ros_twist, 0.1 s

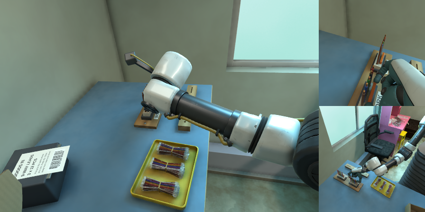R 611 -332 53, 44 16 -88, 34 -94 0, 25, tips 16 20 107, 17 73 107, 6 45 63, -10 42 56, -22 42 51. Camera 259 66 415, 50 -64 -58, -82 -56 -10

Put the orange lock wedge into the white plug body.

twist: {linear: {x: 0.004, y: 0.000, z: -0.014}, angular: {x: 0.00, y: 0.00, z: 0.00}}
gripper: {position: 0.010}
thumb: {thumb_x: 0.000, thumb_y: 0.000, thumb_z: 0.000}
index: {index_x: 0.000, index_y: 0.000, index_z: 0.000}
middle: {middle_x: 0.000, middle_y: 0.000, middle_z: 0.000}
ring: {ring_x: 0.000, ring_y: 0.000, ring_z: 0.000}
little: {little_x: 0.000, little_y: 0.000, little_z: 0.000}
